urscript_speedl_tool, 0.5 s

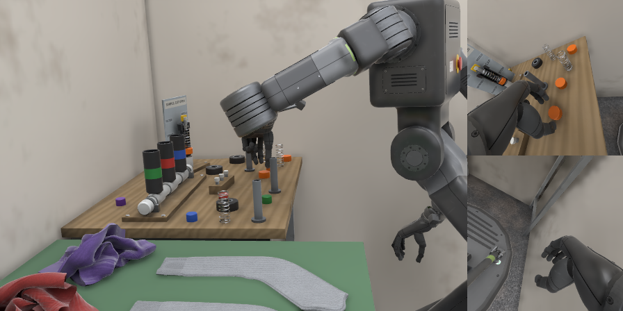R 533 703 1581, 0 100 0, -86 0 51, 40, tips 15 20 124, 21 74 126, 4 75 125, -12 75 122, -28 77 109. L 66 331 1485, 0 100 0, 36 0 -93, 47, tips 15 -16 124, 23 -78 125, 6 -78 126, -10 -40 66, -22 -39 60. Base. Camera 1180, -1 20 98, 100 6 0

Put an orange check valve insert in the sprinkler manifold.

speedl(in_tool([0.000, 0.000, 0.000, 0.00, 0.00, 0.00]), a=5) # right
rq_move(149) # right
set_thumb([0.000, 0.000, 0.000]) # right
set_index([0.000, 0.000, 0.000]) # right
set_middle([0.000, 0.000, 0.000]) # right
set_ring([0.000, 0.000, 0.000]) # right
set_little([0.000, 0.000, 0.000]) # right
speedl(in_tool([-0.003, -0.001, 0.002, 0.00, 0.00, 0.00]), a=5) # left
rq_move(129) # left
set_thumb([0.000, 0.000, 0.000]) # left
set_index([0.000, 0.000, 0.000]) # left
set_middle([0.000, 0.000, 0.000]) # left
set_ring([0.000, 0.000, 0.000]) # left
set_little([0.000, 0.000, 0.000]) # left
set_base([0.000, 0.000, 0.000])
